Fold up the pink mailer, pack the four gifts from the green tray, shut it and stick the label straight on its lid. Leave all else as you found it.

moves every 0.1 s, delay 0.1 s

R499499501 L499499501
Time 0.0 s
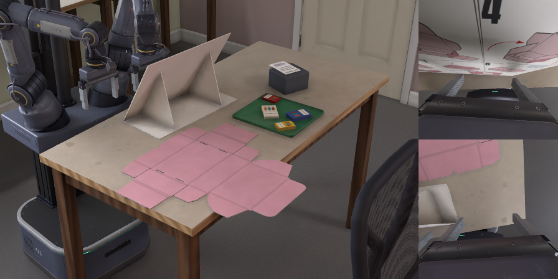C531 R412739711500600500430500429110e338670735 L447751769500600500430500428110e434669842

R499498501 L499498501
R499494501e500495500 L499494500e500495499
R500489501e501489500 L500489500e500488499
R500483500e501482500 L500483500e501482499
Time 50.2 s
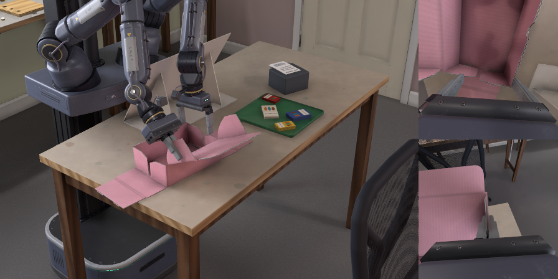C531 R481749640556562446430501429002e440648716 L491764709506600495424508564110e493649766

L501507500502500503500
L500508500501500502500
L501508500502500502496
hold
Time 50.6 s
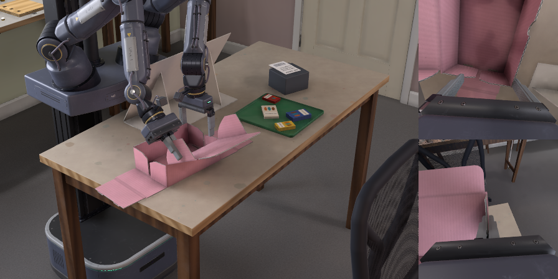C531 R481749640557562445430501429002e441649716 L491764709505600496423506564109e494650766

hold
hold
hold
hold
hold
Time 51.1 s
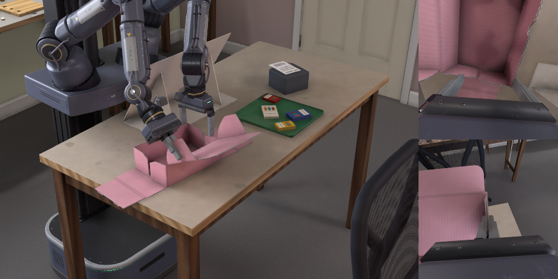C531 R481749640557562445430501429002e440648716 L492764709505600496423506564106e494650766

hold
hold
R500503503498499499500
R502500502497500498538
R502499501497500498500
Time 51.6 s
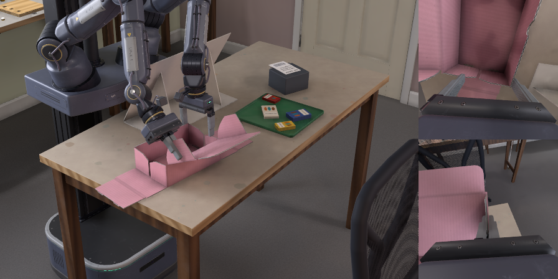C531 R481749640556561444429500429002e441649717 L492765709505600496423507564106e494650766

hold
hold
hold
hold
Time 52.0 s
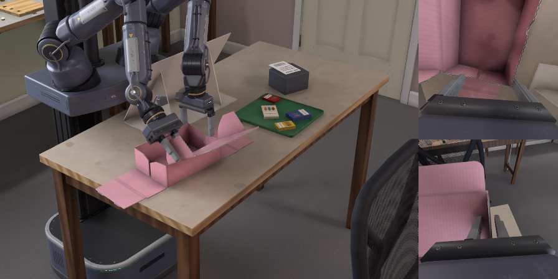C531 R482749640557559443430500429040e442650718 L492765709505600496423507564106e494650766

R498497502
R492483508
R485467514
R480460513501500501500
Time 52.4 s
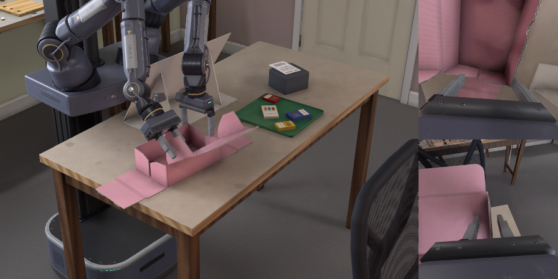C531 R479742643558559443430500429040e438643721 L492765709505600496423507564106e494650766

R477468505504501504520
R465487492509501509500 L499508502
R453506482512500513500e441476449
R457512480511500512500e447488449
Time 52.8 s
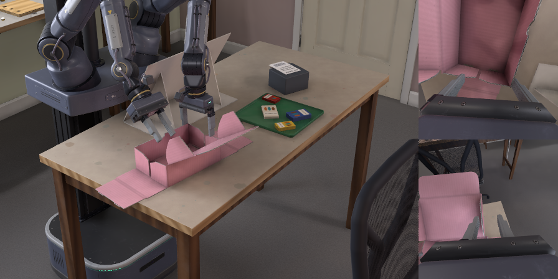C531 R465736642550571450429500429040e418630711 L492765709505600496423507564106e494650766

R469509486508500509500
R477507491506500507500
R478507491506500506500
R478506491506500506500
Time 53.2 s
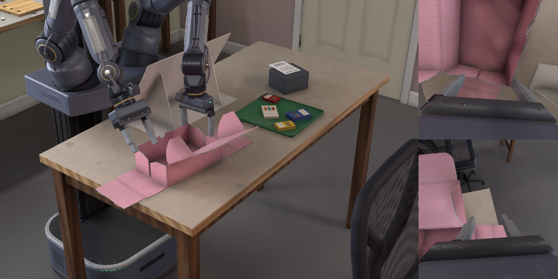C531 R454740637541581458429499429060e398629695 L492765709505600496423507564106e494650766

R472507487506500508500e447513463
R466512487509500510500e459516471
R464516487511500511500e468518475
R461525487512500512500e477522475
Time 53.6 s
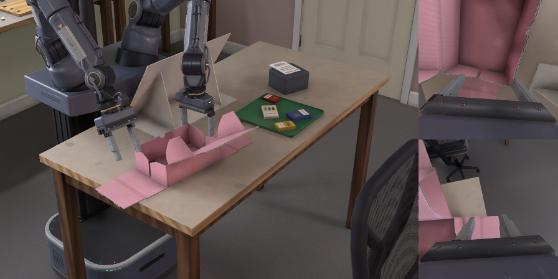C531 R441744631530590467429498429060e380635683 L492765709505600496423507564106e494650766

R456535485513500515500e485528472
R459544487514500516500
R464550490515500517500
R474547495513500514500
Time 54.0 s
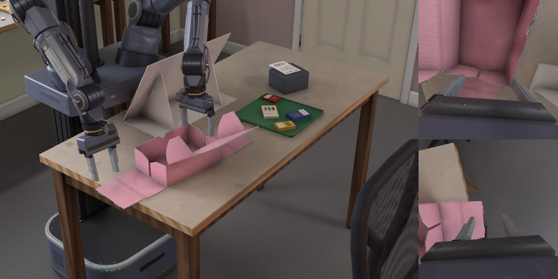C531 R424761625510599487430497429060e377648671 L492765709505600496423507564106e494650766

R481539498510500512500
R489524500506501508500
R495512500503501504500
R499503500
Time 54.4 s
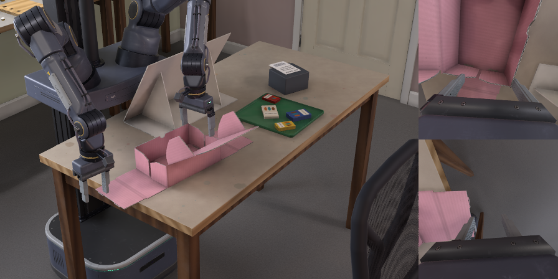C531 R418773625498600498429497429060e381658665 L492765708505600496423507564106e494650766

hold
hold
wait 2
R501499502
hold
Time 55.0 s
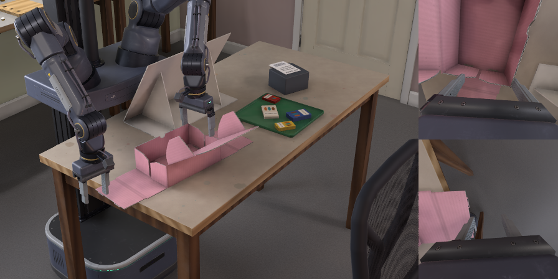C531 R418773625497600498429496429060e381658665 L492765708505600496423507564106e494650766

hold
hold
R500511500505500495500
R500523500511500489500
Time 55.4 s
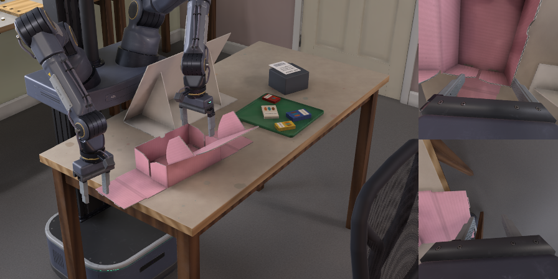C531 R419773625498600498430497429060e380660664 L492765708505600496423507564106e494650766

R499530500514501487500
R502529502514500486500
R505525505514500486500
R506521507513500487500
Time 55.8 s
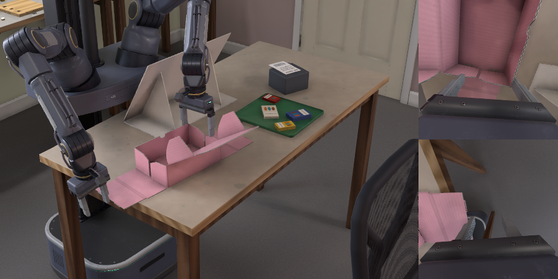C531 R419785625516597517431524431060e370677657 L492765708505600496423507564106e494650766

R508513509509500490500
R509503509505500494500
R506487507501500499500
R504475505498501502500
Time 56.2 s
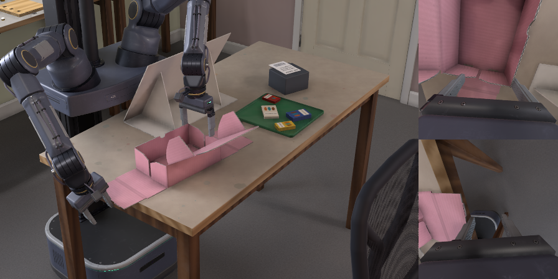C531 R422789628528592528435540435060e367683656 L492765708505600496423507564106e494650766

R505468506496500503500
R507467508497500503500
R510464511498500503500e502468510
R512462514498500502506e503470510
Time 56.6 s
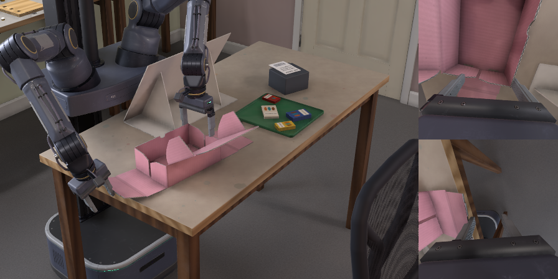C531 R424777630525594524433534434060e368670660 L492765708505600496423507564106e494650766

R516464517e504471511
R519466520500499501514e505474511
R522471523503499498500
R525476527505500495522
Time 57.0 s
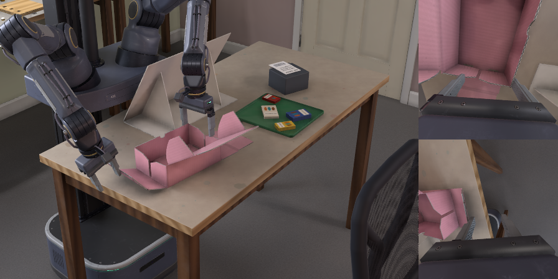C531 R430763636523594523433533433065e369660664 L492765708505600496423507564106e494650766

R529483530505500495500
R532489534504500496508
R532497534
R531504534501500500494
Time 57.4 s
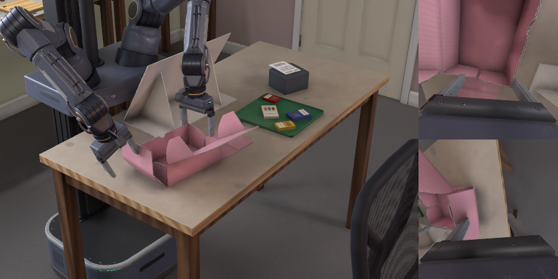C531 R442756648530591529436542436089e372657665 L492765708505600496423507564106e494650766

R530510532
R528512530498500502482
R522513524495500504500
R518512520493500507484
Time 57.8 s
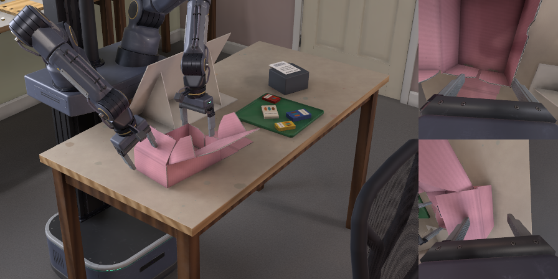C531 R454760660529591528435540436072e382656666 L492765708505600496423507564106e494650766

R515508517493499508500
R511505513492499508500
R508504510492500508500
R506504507492500507500
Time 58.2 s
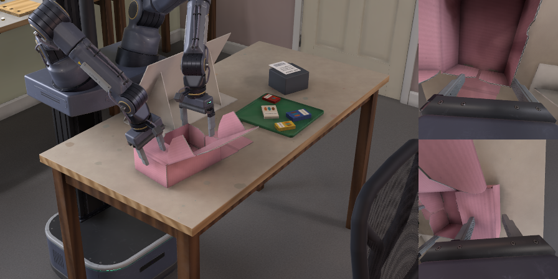C531 R460763665519596519432527432062e395652670 L492765708505600496423507564106e494650766

R504503504495500505500
R502503502498500503497
hold
hold
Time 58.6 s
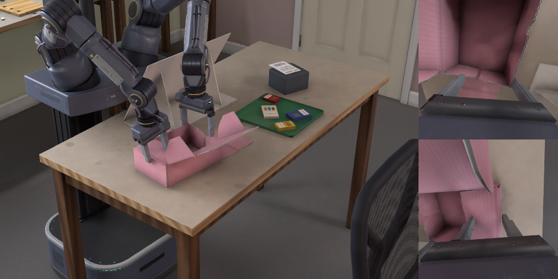C531 R461763667513598514430519431062e399651672 L492765708505600496423507564106e494650765

hold
hold
hold
hold
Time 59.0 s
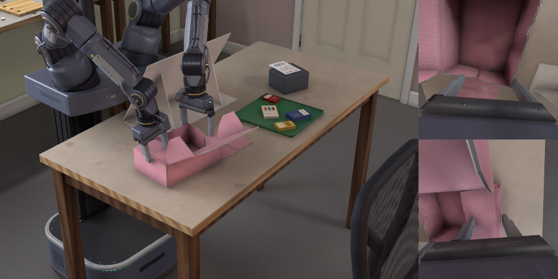C531 R461763667513598514430519431061e399651673 L492765708505600496423507564106e494650766

R499507501496500503500
R499511501492501506500
R502514500489501506500e525499512
R505515496488500503500
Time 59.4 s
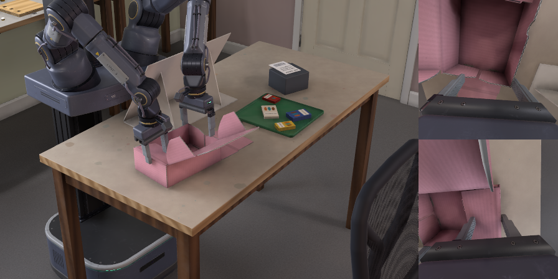C531 R461766667508600505429509430059e405650676 L492765708505600495423507564106e494650766

R508515491486500498500
R511515488486501494500
R511514484486501491500
R508513480486500488500
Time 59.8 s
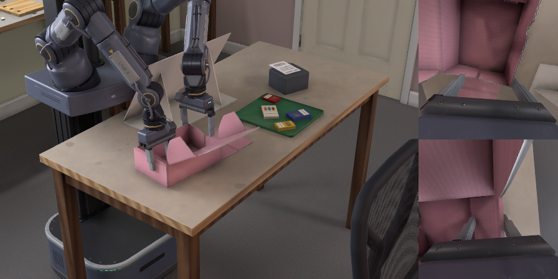C531 R465772662514598486428500430059e415649682 L492764708505600495423507564106e494650766

R504512477488500488500
R500509478490500490500
R499505485493500494500
hold
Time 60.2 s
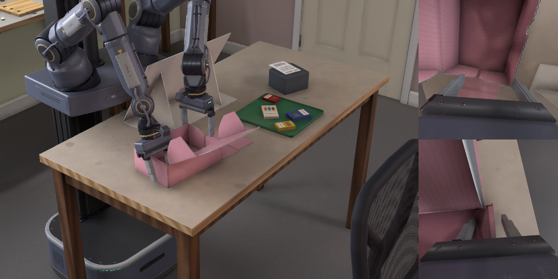C531 R466776654527592473429500430059e426650691 L492764708505600495423507564106e494650766

hold
R500500499500501500460
R500500499500500500460
R499500500500500500460
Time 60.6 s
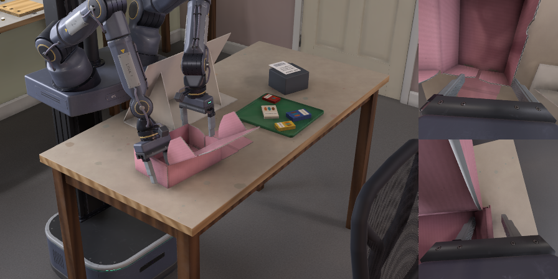C531 R466776654527592472429500430059e427650691 L492764708505600495423507564106e494650766

R499499500
R499499500500500500468
hold
hold
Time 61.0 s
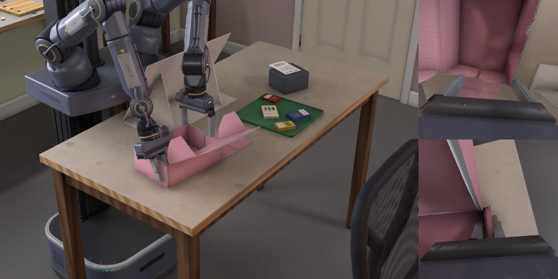C531 R466776654528592473429500430015e426650691 L492764708505600495423507564106e494650766

R499500500
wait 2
R499500500 L498505504502500502504
R499501500 L498502504
R499501500 L498498504
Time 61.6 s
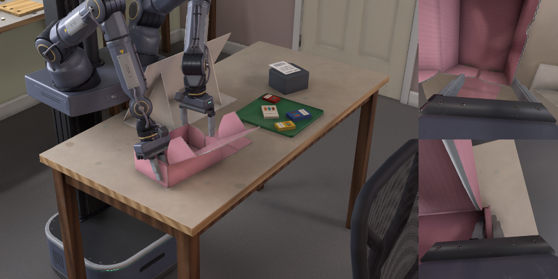C531 R466776654528592473429501430015e426650691 L492764708505600495423507564107e494650766

L500493505
L506481508502498502500
L513472512502495501500
L518476514501490501500
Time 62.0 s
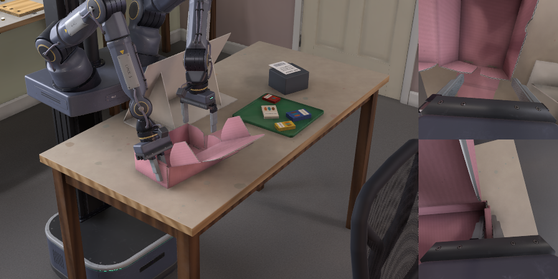C531 R466776653528592473429500430014e427650691 L496756712504600498420504560110e495646771

R500500501499500501493 L520486515500484501500
R500500501499500501493 L520495516500481500500
R500500501499500500493 L520498516500481500460
L520500516500481500460
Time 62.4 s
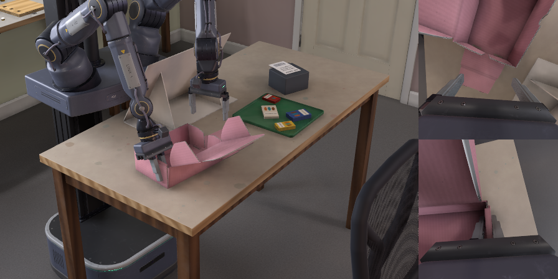C531 R466776654527592472429500430013e427650692 L503754717503600498409504541110e496643777

L521500515500481500460
R500500501500500500495 L521500516500480500500
R500500501500500500495 L520500515500481500500
R499500501500500500495 L520500516500481500460
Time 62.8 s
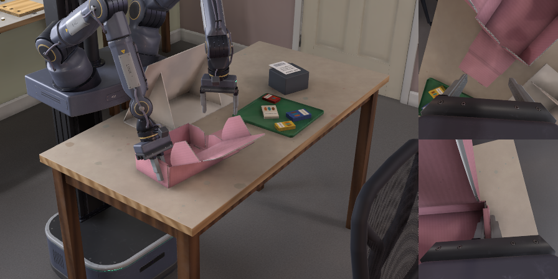C531 R466776654527592472429500430009e427650692 L512754723503600499401503514080e497642780

L520500516500481500460
L520500516500481500500
L520500515500481500500
L521501516500480500500
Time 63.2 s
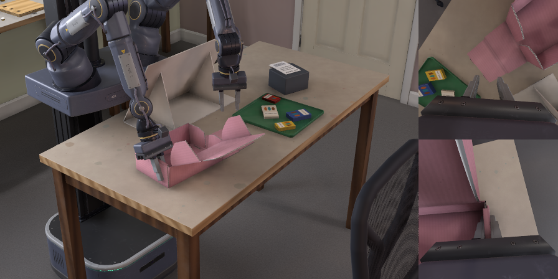C531 R466776654527592472429500430009e428650692 L521754729503600500401503486040e499642783

L520503515500481500500
L519505514500481500500e508506504
L517509514500481500500
L515513513500481500500
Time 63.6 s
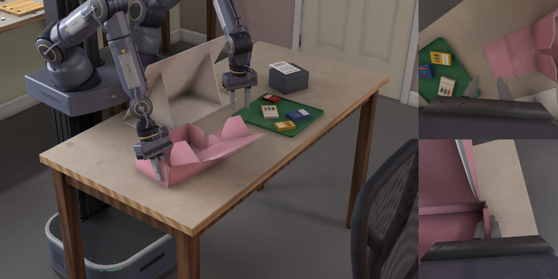C531 R466776654527592472429500430009e428650692 L529757735503600501409503459040e501643785

L514517511500481500500
L510520508500481500500
L506523506500481500500
L503525503500486499500
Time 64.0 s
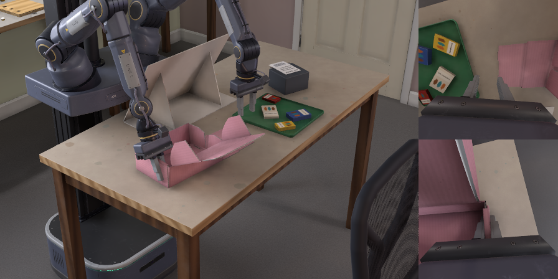C531 R466776654527592472429500430009e428650692 L534766738502600502425503434040e504648782

L501526502500492500500
R500500500 L500519502500497500500
L500510501
L499503500
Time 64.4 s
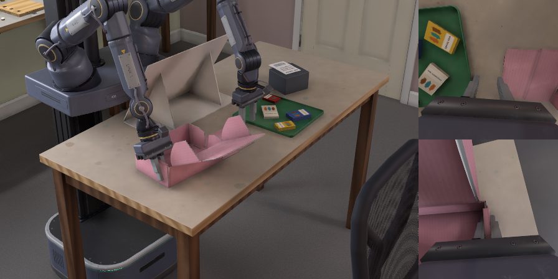C531 R466776654527592472429500430009e427650692 L534773739502600502428503430040e506653779

hold
hold
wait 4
L499498501
hold
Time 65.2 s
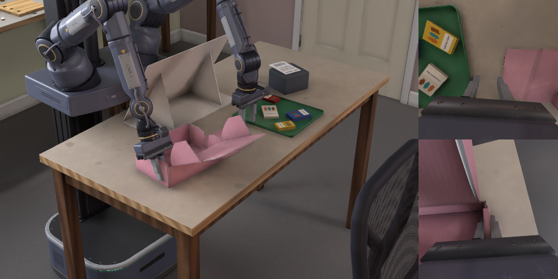C531 R466776654527592472429500430009e427650692 L534773739502600502428503431040e506653779

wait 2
R499503501500500500508
R499506501
R499509501
R499513501
